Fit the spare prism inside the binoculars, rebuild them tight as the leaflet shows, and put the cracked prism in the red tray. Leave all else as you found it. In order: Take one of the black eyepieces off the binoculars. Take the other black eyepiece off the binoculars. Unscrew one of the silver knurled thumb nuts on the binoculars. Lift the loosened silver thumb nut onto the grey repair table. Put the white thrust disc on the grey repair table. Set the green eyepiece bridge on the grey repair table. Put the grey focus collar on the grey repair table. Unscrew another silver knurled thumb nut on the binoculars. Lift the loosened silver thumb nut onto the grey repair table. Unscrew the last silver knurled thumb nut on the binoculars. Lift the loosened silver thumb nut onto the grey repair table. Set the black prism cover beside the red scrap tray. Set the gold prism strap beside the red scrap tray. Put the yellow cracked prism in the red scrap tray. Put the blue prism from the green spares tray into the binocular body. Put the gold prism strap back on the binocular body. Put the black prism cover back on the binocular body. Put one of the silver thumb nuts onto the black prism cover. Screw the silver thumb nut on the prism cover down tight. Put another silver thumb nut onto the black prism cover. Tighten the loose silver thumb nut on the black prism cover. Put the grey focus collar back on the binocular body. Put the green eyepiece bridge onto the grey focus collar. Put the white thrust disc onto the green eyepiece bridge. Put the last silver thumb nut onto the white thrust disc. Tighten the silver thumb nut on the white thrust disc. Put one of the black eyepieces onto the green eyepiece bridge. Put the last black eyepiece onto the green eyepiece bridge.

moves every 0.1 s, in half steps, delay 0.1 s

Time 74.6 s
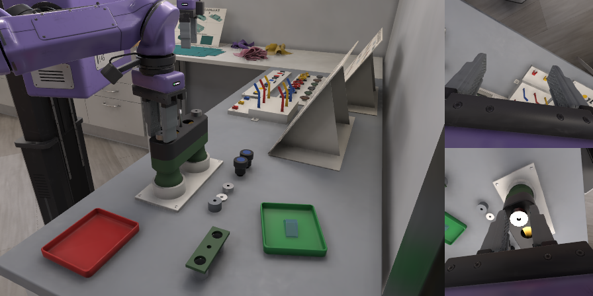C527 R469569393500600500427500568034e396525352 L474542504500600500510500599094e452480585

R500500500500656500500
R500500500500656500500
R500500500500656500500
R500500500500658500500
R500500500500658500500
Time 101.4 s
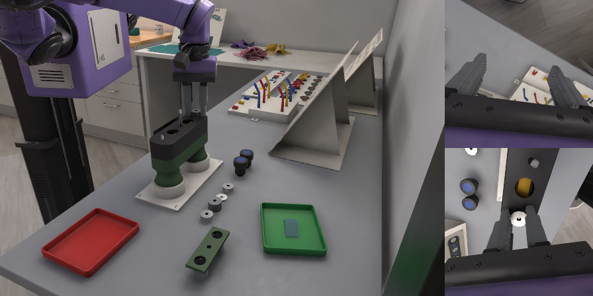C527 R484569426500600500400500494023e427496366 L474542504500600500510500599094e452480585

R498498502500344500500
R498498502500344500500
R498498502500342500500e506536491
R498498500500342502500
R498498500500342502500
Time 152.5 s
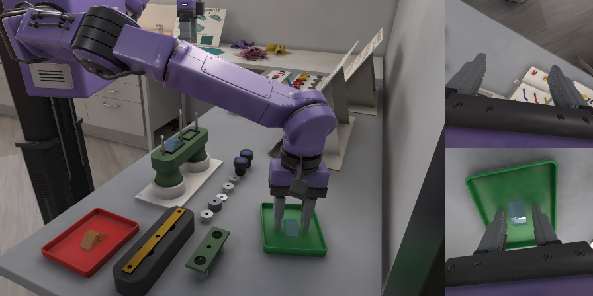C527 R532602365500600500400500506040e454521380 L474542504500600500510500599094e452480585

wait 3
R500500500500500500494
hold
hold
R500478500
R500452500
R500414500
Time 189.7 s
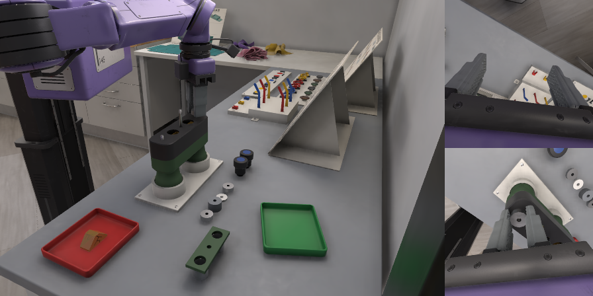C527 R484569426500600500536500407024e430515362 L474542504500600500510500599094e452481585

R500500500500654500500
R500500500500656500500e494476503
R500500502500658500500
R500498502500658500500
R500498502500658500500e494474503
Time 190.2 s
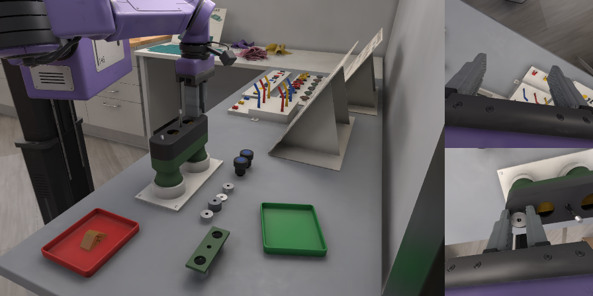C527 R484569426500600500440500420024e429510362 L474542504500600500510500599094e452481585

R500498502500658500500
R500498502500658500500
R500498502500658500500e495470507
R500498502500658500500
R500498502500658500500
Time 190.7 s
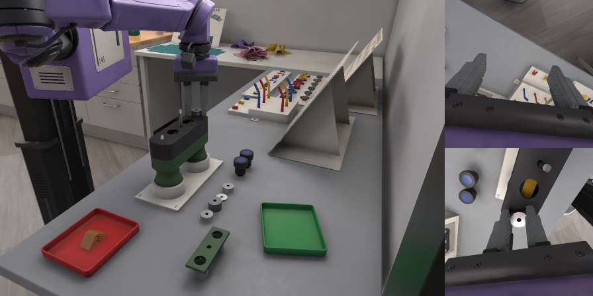C527 R484569426500600500400500500024e429506363 L474542504500600500510500599094e452481585

R500498502500658500500e496466513
R502498502500658500500
R502498502500658500500e497464515
R502498502500658500500
R502498502500658500500e496460519
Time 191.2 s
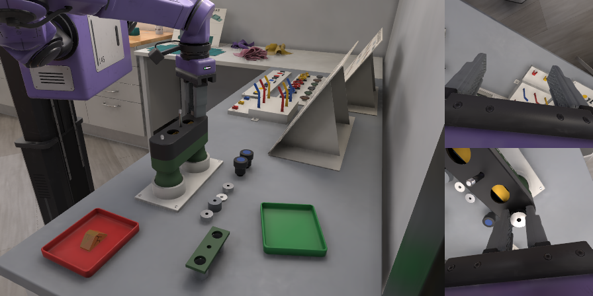C527 R484569426500600500449500586024e427499365 L473542504500600500510500599094e452481585

R502498502500658500500
R502498502500658500500e494456523
R502498502500660500500
R502498500500660500500e492448532
R502498500500652500500
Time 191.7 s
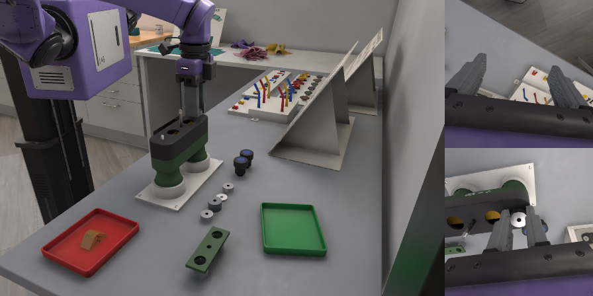C527 R484569426500600500548500588024e426491369 L474542504500600500510500599094e452481585

R502498500500612500500e493462526
R502498500500566500510
hold
hold
hold
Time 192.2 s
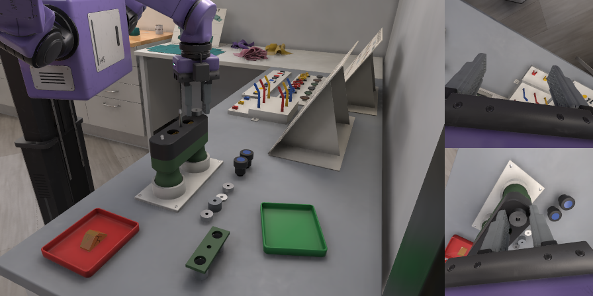C527 R484569426500600500593500536034e425484374 L474542504500600500510500599094e452481585

R498500500500494500500
R498500500500454500500
R498500500500410500500e506534477
R498500500500372500500
R500500498500354500500e508554466
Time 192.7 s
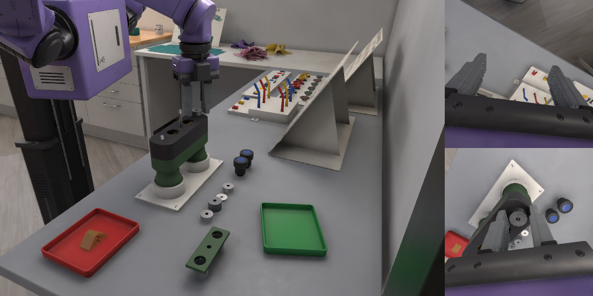C527 R484569426500600500582500558034e426487371 L474542504500600500510500599094e452481585

R500500498500346498500
R500500498500344500500e507554472
R498500500500344500500
R498500500500344500500
R500500500500344500500e506544480
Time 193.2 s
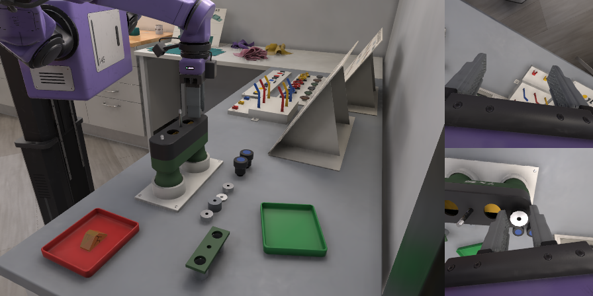C527 R484568426500600500495500600034e427497366 L474542504500600500510500599094e452481585

R500500498500344500500
R500500498500344500500
R500500498500344500500
R500500500500344500500e506536489
R500500500500344500500
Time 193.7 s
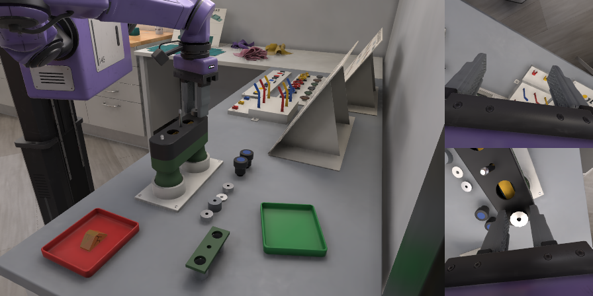C527 R484568426500600500417500556034e428502364 L474542504500600500510500599094e452481585

R500500500500344500500
R500500500500344500500
R500500500500344500500e505532493
R500500500500342500500
R500500500502342500500
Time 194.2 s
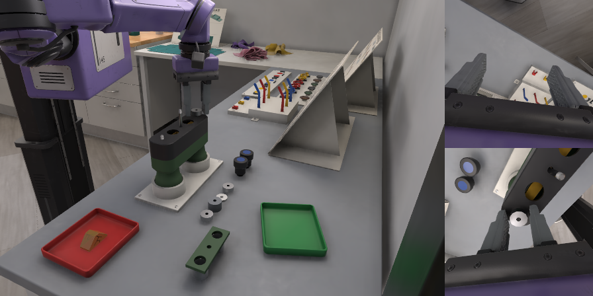C527 R484568426500600500414500449034e429510362 L474542504500600500510500599094e452481585

R500500500502344500500
R500500500502344500500e503530495
R500500500500344500500
R500500500500344500500
R500500500500344500500
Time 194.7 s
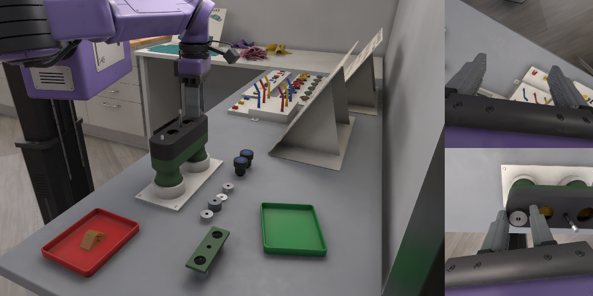C527 R484569426500600500499500400034e430515362 L474542504500600500510500599094e452481585

R500500500500344500500e504526497
R500500500502342500500
R500500500502342500500
R500500500502350500500e504530499
R500500500500390500500
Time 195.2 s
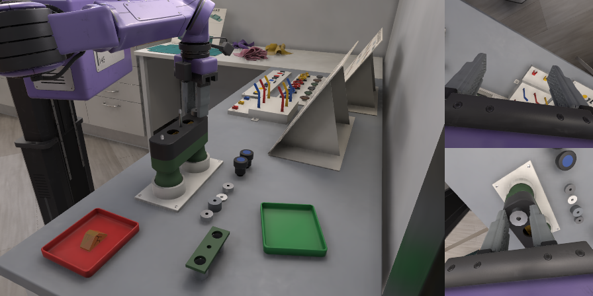C527 R484569426500600500579500439034e430518361 L474542504500600500510500599094e452481585

R500500500500434500500
hold
hold
hold
hold
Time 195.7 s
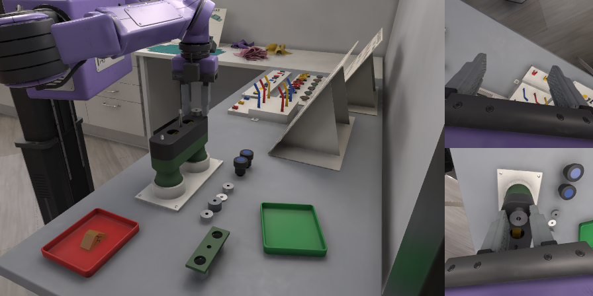C527 R484569426500600500599500484034e431521361 L474542504500600500510500599094e452481585

hold
R500500500500500500487
hold
hold
hold
R500500500500524500500
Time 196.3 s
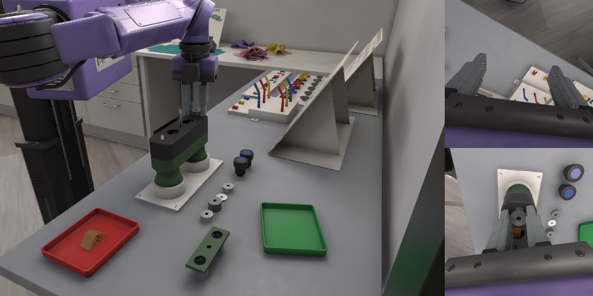C527 R484569426500600500599500484025e431521361 L474542504500600500510500599094e452481585

R500500500500568500495
R500500500500612500500
R500500500500640500500
R500500500500650500500e496480501
R500500500500654500500
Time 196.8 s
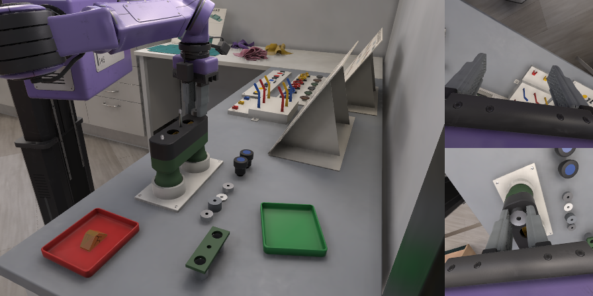C527 R484569426500600500569500428025e430518361 L474542504500600500510500599094e452481585

R500500500500656500500
R500500500500656500500
R500500500498656500500e499474504
R500500500498656500500
R500500500500658500500
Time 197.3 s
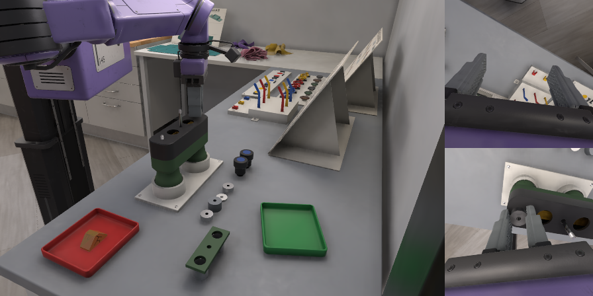C527 R484569426500600500485500401025e429514361 L474542504500600500510500599094e452481585

R500500498500658500500
R500500498500658500500e497474507
R500500498500656500500
R500500498500656500500
R500500498500656500500e497472507
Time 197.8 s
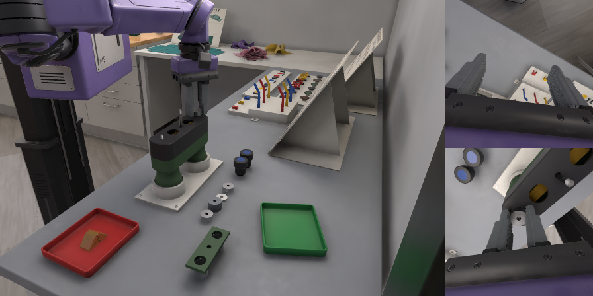C527 R484569426500600500407501462024e429509362 L474542504500600500510500599094e452481585

R500500498500658500500
R500500498500658500500
R500500498500658502500e496470509
R500500498500656502500
R498500498500656500500
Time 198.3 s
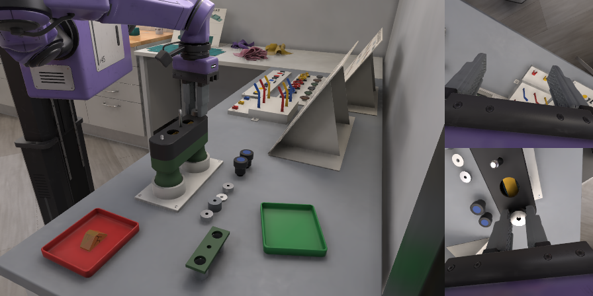C527 R484569426500600500427500568024e428502364 L474542504500600500510500599094e452481585

R498500498500656500500e494464513
R498500498500658500500
R498500498500658500500
R498500500500658500500e494458522
R498500500500656500500
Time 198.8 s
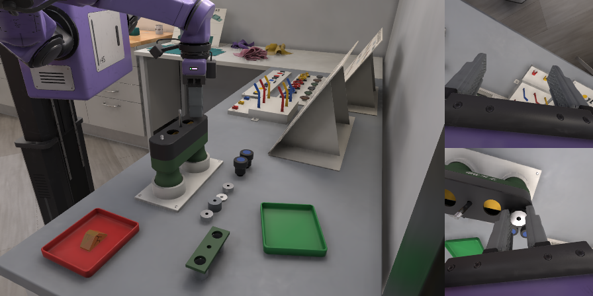C527 R484569426500600500520500598024e427494368 L474542504500600500510500599094e452481585

R498500500500656500500
R498500500500656500500e492450530
R500500500500632500500
R500500500500588500500
R500500500500546500510
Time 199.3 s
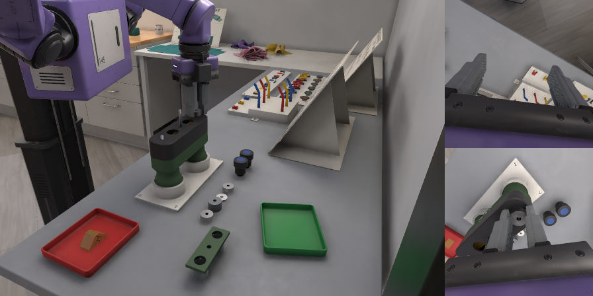C527 R484569426500600500590500543024e425485373 L474542504500600500510500599094e452481585

hold
hold
hold
R498500500500476500500
R498500500500432500500e504526481
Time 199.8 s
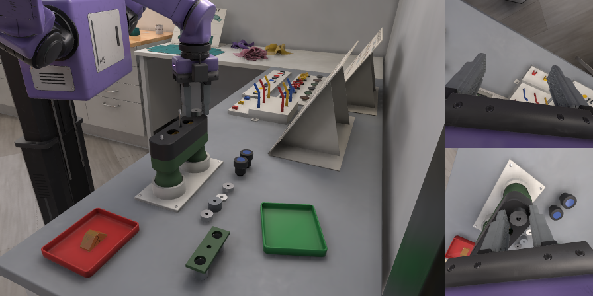C527 R484569426500600500594500535034e425485373 L474542504500600500510500599094e452481585

R500500500500388500500
R500500500500360500500e508552468
R500500500500350500500
R500500500500346500500
R500500500500344500500e508548476
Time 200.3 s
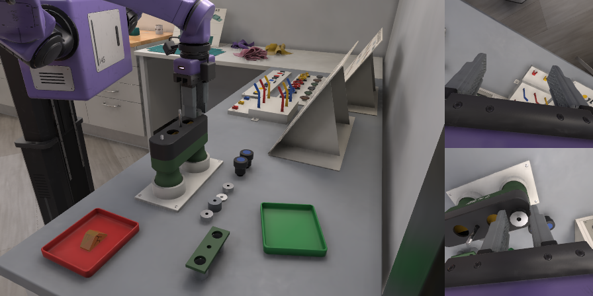C527 R484569426500600500545500589034e426491369 L474542504500600500510500599094e452481585

R500500500500344500500
R500500500500344500500
R500502500500344500500e507542484
R500500500500344500500
R500500500500344500500
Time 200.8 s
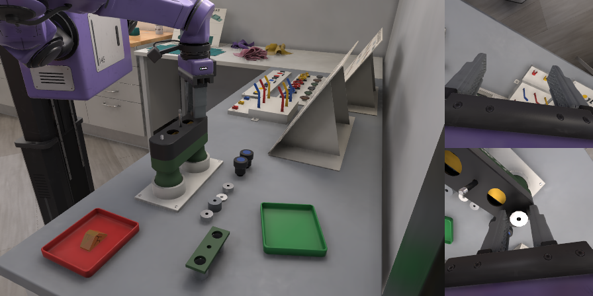C527 R484569426500600500447500585034e427499365 L474542504500600500510500599094e452481585

R500500500500344500500e506538489
R500500500500344500500
R500500500500344500500
R500500498500344500500
R500500500500342500500e504534491
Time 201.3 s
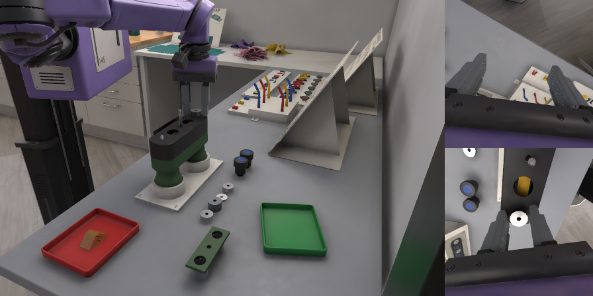C527 R484569426500600500401500488034e429507363 L474542504500600500510500599094e452481585

R500500500500342500500
R500500500500342498500
R500500500500344498500
R500500500500344500500e503530493
R500500500500344500500
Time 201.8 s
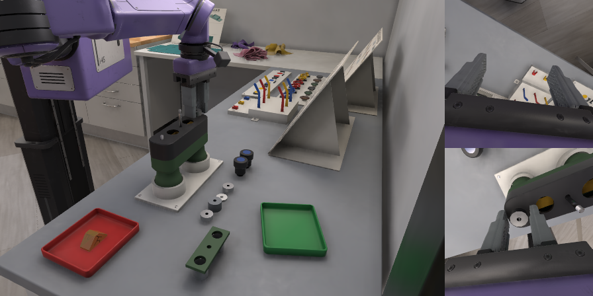C527 R484569426500600500450500413034e429511362 L474542504500600500510500599094e452481585

R500500500500344500500
R500500500500344500500
R500500500500344500500
R498500500500344500500e504528497
R500500500500342500500
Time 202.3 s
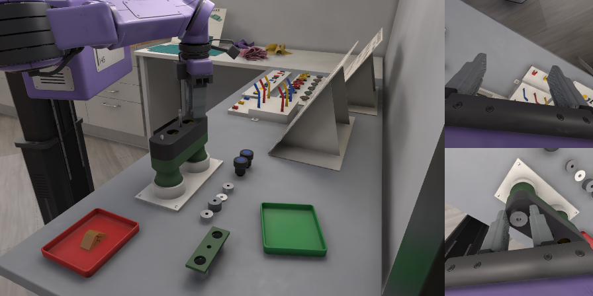C527 R484569426500600500557500418034e430517361 L474542504500600500510500599094e452481585

R500502500500342500500
R500502500500368500500
R500500500500412500500
hold
hold
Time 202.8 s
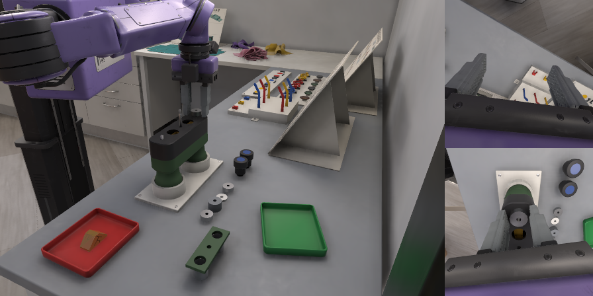C527 R484569426500600500598500479034e431520361 L474542504500600500510500599094e452481585

hold
hold
hold
R500500500500500500487
hold
hold
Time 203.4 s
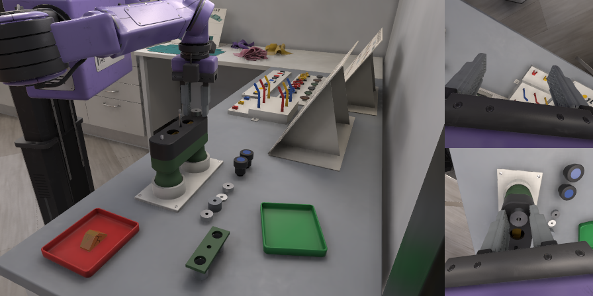C527 R484569426500600500599500484025e431521361 L474542504500600500510500599094e452481585

hold
R500500500500508500500
R500500500500546500495
R500500500500590500500e500492502
R500500500500626500500
R500500500500646500500
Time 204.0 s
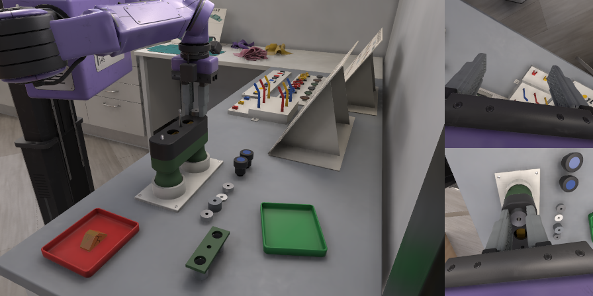C527 R484569426500600500591500459025e431520361 L474542504500600500510500599094e452481585

R500500500500652500500
R500500500500656500500e496476501
R500500500500656500500
R500500500500656500500
R500500500500656500500
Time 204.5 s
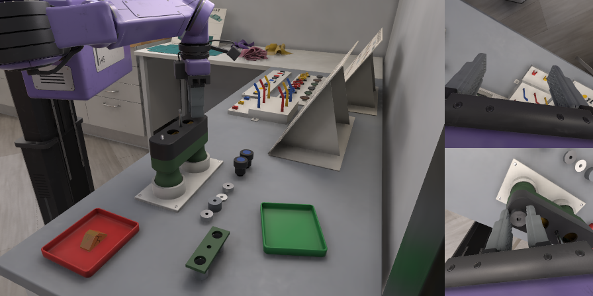C527 R484569426500600500515500401025e430516361 L474542504500600500510500599094e452481585

R500500500500658500500e494476501
R500500500500658500500
R500500500500658500500
R500500500500656500500e494476503
R500500500500656500500
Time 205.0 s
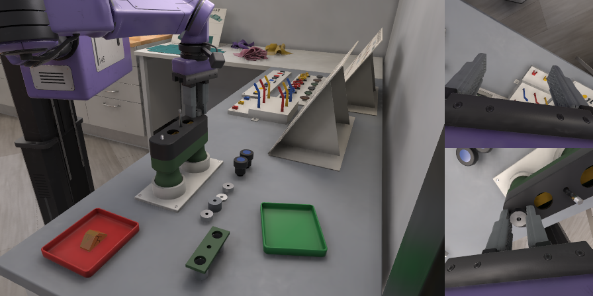C527 R484569426500600500417500444025e429509362 L474542504500600500510500599094e452481585

R500500500500656500500
R500500500500658500500e495472507
R500500500500658500500
R500500500500658500500
R500500500500656500500e496468509
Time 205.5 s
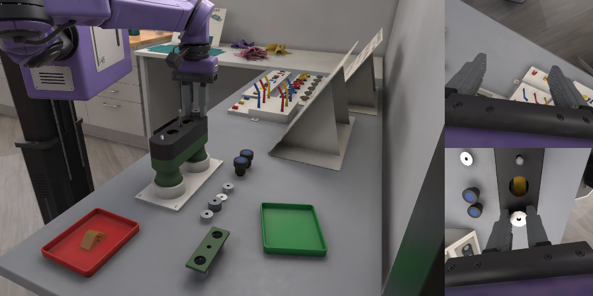C527 R484569426500600500406500533025e428505363 L474542504500600500510500599094e452481585

R500500500500656500500
R500500500500656500500
R500500500500658500500e494464513
R500500500500658500500
R498500500500656500500
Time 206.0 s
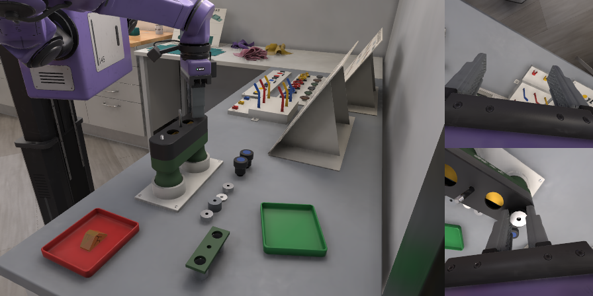C527 R484569426500600500479500598025e427498366 L474542504500600500510500599094e452481585

R498502500500656500500e494456522
R498502500500656500500
R498502500500656500500e493454528
R500500500500650500500
R500500498500612500500
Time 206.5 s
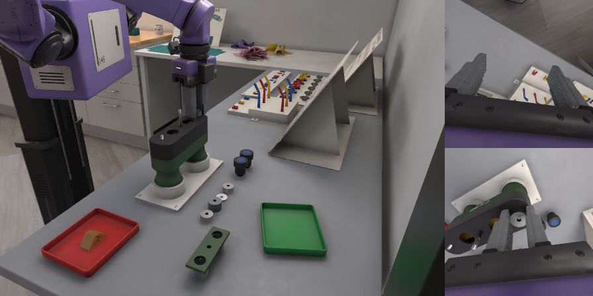C527 R484569426500600500573500568024e426490370 L474542504500600500510500599094e452481585

R500500498500568500510
hold
hold
hold
R500500500500492500500
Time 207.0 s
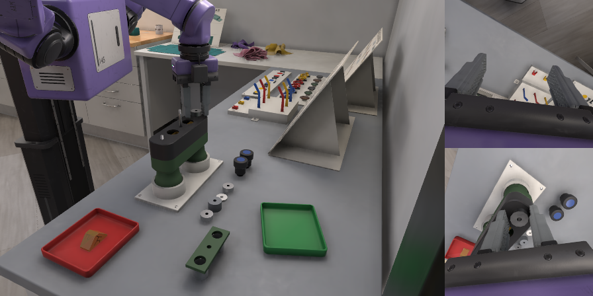C527 R484569426500600500594500535034e425485373 L474542504500600500510500599094e452481585

R500500502500456500500e505520485
R500500502500416500500
R500500500500382500500e508546470
R502500498500366500500
R500500498500358500500e507550474
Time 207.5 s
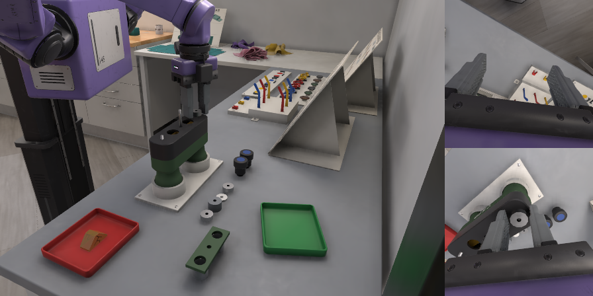C527 R484569426500600500572500570034e426488371 L474542504500600500510500599094e452481585

R500500500500356500500
R500500500500356500500e506546478
R500500500500356500500
R500500500500356500500
R500500500500356500500e505538485
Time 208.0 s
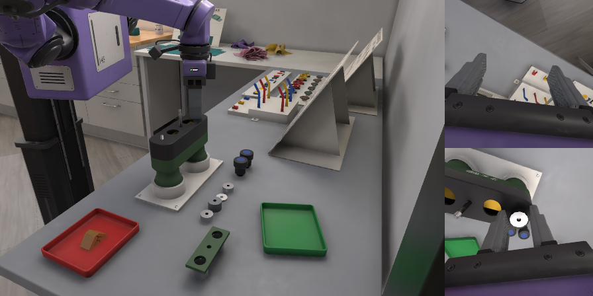C527 R484569426500600500486500599034e427497366 L474542504500600500510500599094e452481585

R500500500500354500500
R500500500500354500500
R500500500500354500500e504532489
R500500500500356500500
R500500500500356500500
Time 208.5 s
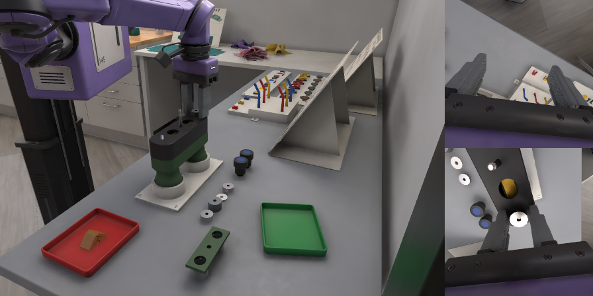C527 R484569426500600500407500537034e428505364 L474542504500600500510500599094e452481585

R500500500500356500500e504532491
R500500500500356500500
R500500500500354500500
R500500500500354498500
R500500500500354500500e503528493
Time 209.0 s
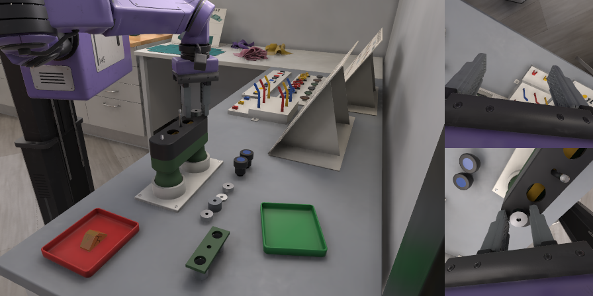C527 R484569426500600500416500446034e429510362 L474542504500600500510500599094e452481585

R500500500500356500500
R500500500500362500500
R500500500500398500500
hold
R500500500500474500500
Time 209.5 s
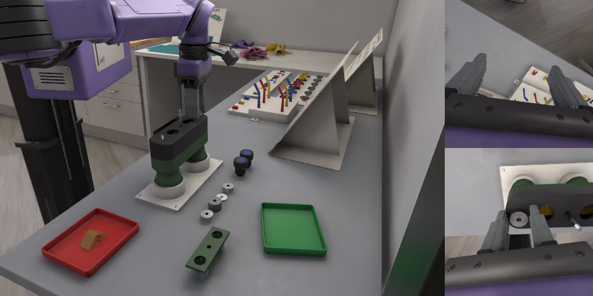C527 R484569426500600500477500403034e430513362 L474542504500600500510500599094e452481585

hold
hold
hold
hold
R500500500500500500486
hold
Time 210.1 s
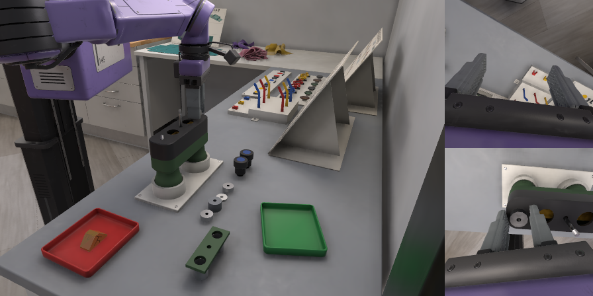C527 R484569426500600500484500401034e430514362 L474542504500600500510500599094e452481585

hold
hold
R498500500500506500493
R498500500500540500500
R498500500500580500500e498492500
R498500500500612500500
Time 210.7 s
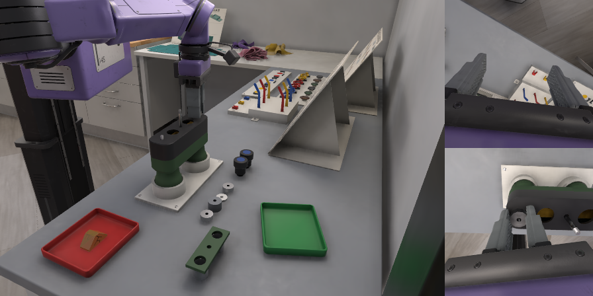C527 R484569426500600500475500403025e430513362 L474542504500600500510500599094e452481585

R500500500500630500500
R500500500500636500500
R500500500500638500500e497478505
R500500500500638500500
R500500500500638500504
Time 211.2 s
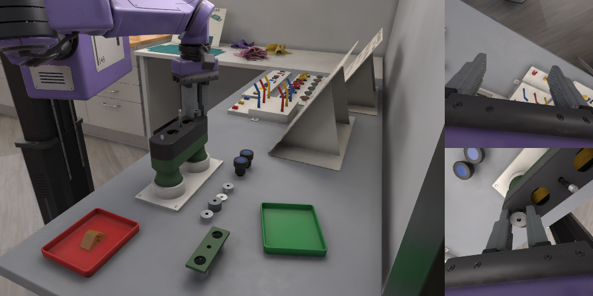C527 R484569426500600500411500454025e429510362 L474542504500600500510500599094e452481585

R500500500500638500500
R500498500500638500500e495474505
R500498500500638500500
R500498500500634500500
R500498500500610500500
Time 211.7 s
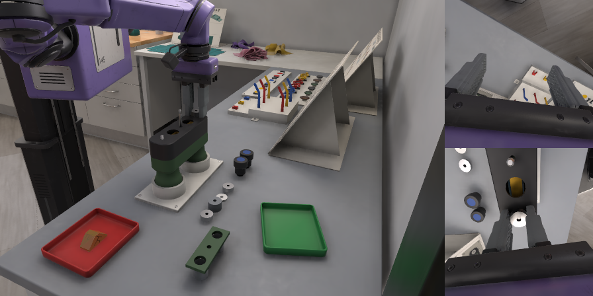C527 R484569426500600500409500542025e428505363 L474542504500600500510500599094e452481585

R500498500500582500500e496486503
R500498500500556500500
R500498500500544500500
R500498500500540500500
R500498500500538500500
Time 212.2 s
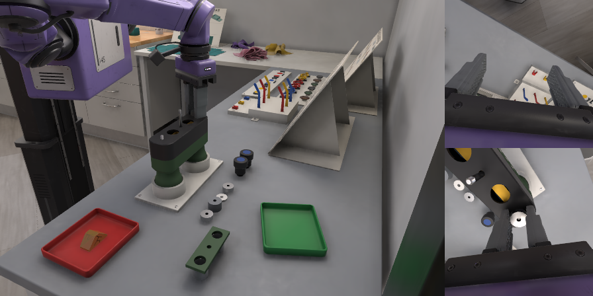C527 R484569426500600500440500580024e428502364 L474542504500600500510500599094e452481585

R500498500500538500500
R500498500500538500500
R500498500500538500500
R498498500500538500500
R498498500500538500500
